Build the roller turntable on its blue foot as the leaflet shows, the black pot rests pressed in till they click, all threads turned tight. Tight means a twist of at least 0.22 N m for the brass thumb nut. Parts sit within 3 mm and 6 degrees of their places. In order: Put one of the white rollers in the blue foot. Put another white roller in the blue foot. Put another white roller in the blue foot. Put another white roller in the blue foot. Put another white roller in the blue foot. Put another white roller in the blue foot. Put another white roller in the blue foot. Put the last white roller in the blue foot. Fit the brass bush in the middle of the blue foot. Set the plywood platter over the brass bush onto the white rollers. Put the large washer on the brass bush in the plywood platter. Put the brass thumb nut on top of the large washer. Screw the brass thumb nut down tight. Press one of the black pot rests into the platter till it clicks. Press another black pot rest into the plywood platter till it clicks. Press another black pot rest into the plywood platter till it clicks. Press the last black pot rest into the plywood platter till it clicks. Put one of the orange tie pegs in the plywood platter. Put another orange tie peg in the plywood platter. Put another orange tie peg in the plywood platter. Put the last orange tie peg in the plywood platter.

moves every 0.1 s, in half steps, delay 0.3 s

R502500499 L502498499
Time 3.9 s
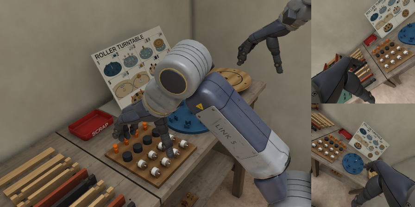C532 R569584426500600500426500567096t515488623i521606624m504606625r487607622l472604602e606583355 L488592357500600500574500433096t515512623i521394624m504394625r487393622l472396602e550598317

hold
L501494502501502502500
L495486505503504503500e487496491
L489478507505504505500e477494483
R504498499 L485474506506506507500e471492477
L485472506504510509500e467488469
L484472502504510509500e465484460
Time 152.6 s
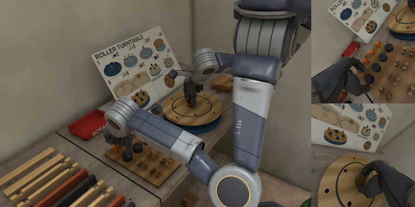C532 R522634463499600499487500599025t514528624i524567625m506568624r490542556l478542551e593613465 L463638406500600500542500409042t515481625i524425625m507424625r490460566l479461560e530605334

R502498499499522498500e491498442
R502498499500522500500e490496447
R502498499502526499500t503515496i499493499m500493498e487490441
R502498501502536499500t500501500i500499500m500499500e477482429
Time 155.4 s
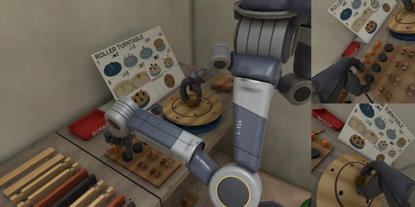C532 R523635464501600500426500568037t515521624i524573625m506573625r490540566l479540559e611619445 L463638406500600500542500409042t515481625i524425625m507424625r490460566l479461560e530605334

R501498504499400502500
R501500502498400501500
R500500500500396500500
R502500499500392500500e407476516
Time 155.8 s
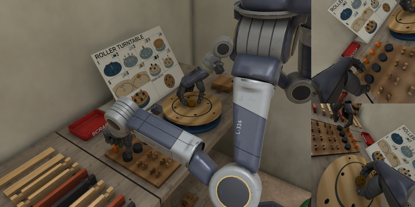C532 R523635464500600501400500495037t515521624i524573625m506573625r490540566l479540559e615619448 L463638406500600500542500409042t515481625i524425625m507424625r490460566l479461560e530605334

R502498499500390500500
R502496501501392502500
R502498501501416502500
R502498501500444500500e470482543
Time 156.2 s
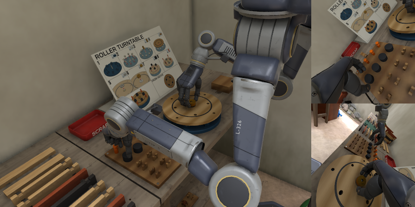C532 R523635464501600500434500425037t515521624i524573625m506573625r490540566l479540559e598616450 L463638406500600500542500409042t515481625i524425625m507424625r490460566l479461560e530605334

R502498499500458500500e492488564
R502500501500460500500e498486573
R502500501500460500500e495480569
R502500499500454500500e488470571
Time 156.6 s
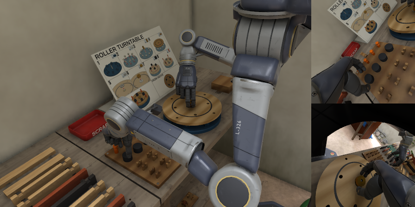C532 R523634464500600501490500401037t515521624i524573625m506573625r490540566l479540559e586610462 L463638406500600500542500409042t515481625i524425625m507424625r490460566l479461560e530605334

R501500498500442500500e479456578
R502500499500432500500e468444575
R504500499500424500500e458430567
R504500499499416498500e448416555
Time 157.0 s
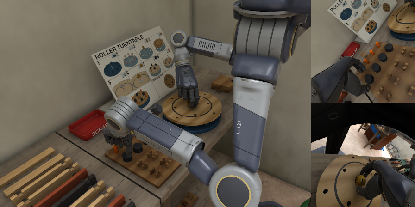C532 R522634464500600501521501402037t515521624i524573625m506573625r490540566l479540559e584606474 L463638406500600500542500409042t515481625i524425625m507424625r490460566l479461560e530605334

R502500499499412498500t500505500i500496500m500495500e441410536
R502498499498422501500i500495500m500496500e449426518
R504498499498440501500t501508499i499497500m500497499r500500499e464448503
R504500501500468500500t502515496i499493498m500493497r500500497l500500497
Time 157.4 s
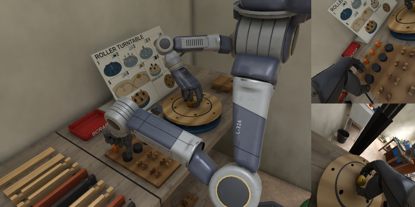C532 R522635464500600501579500438035t515522624i524572625m506571625r490541566l479540559e572586491 L463638406500600500542500409042t515481625i524425625m507424625r490460566l479461560e530605334

R504500501500496500500t503523492i498489497m500489496e494488502
R504500501500528500500t501515495i499493498m500493497r500500497e508488521
R504500501500556500500t501516495i499492498m500491497r500500497l501501498e522492536
R504500501500582500500t501518495i499490498m500489497l501501498
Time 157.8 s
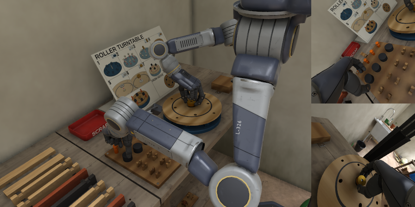C532 R522635464500600500593500462026t515528624i523569625m506569624r490540564l479540558e568579491 L463638406500600500542500409042t515481625i524425625m507424625r490460566l479461560e530605334

R504500499501602502500t502521493i499489497m500488496r500500497l500501498e573538543
R504500499501610502500t503524492i499488497m499486496l500500498
R504500499498612501500r500501497l500500498
R504500499498610501500l500501498
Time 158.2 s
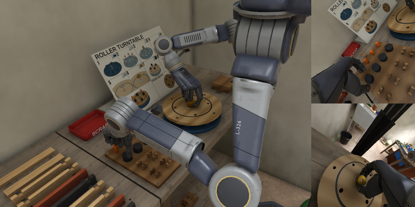C532 R523635464500600501564500423025t514528623i524568625m506569625r490540561l479541555e573579498 L463638406500600500542500409042t515481625i524425625m507424625r490460566l479461560e530605334

R502500499500610500500r500501498l500501498
R502500499500610500500t503522493i498491498m500488496r500501498
R502500499501610502500t503524491i498489497m500487495
R502500499501610502500r499501499
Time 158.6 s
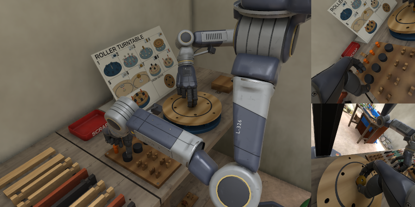C532 R523635464501600500475500403025t515528623i524567625m506569625r490541558l478542552e600595502 L463638406500600500542500409042t515481625i524425625m507424625r490460566l479461560e530605334

R502500499500610500500r499501499
R500500500500610500500t501524492
R500500500502610499500
R502500499502610499500
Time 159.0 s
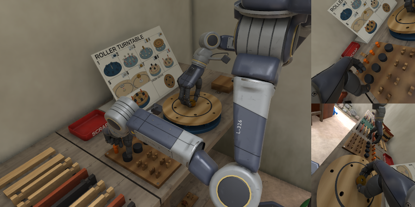C532 R523635464500600500416500445025t516529623i524568625m506569625r490542556l478542551e614606494 L463638406500600500542500409042t515481625i524425625m507424625r490460566l479461560e530605334

R502500499502610499500
R502502501502610499500e442498492
R502502501502612499500
R501500504500612500500
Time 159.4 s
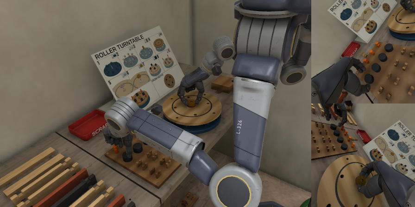C532 R523635463500600500407500536025t515528624i524567625m506568625r490543556l478542551e617616473 L463638406500600500542500409042t515481625i524425625m507424625r490460566l479461560e530605334

R501500504500602500500
R502498501502570499500
R502498501502538499500
R501498502500524500500t501521493i498491498m500490497e479496485
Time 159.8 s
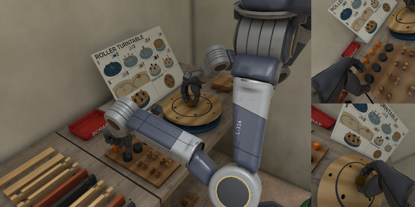C532 R523635463500600499454500589025t515528624i524567625m506568625r490543556l478542551e603614474 L463638406500600500542500409042t515481625i524425625m507424625r490460566l479461560e530605334

R501496502498520501500t501517495i499494498m500492497e493510450
R502498501500520500500t501519494i499492498m500490497e502516427
R502498501502520499500t502523492i499491497m500489496e500512430
R502498501500522500500t502517495i499494499m500491497e496506437
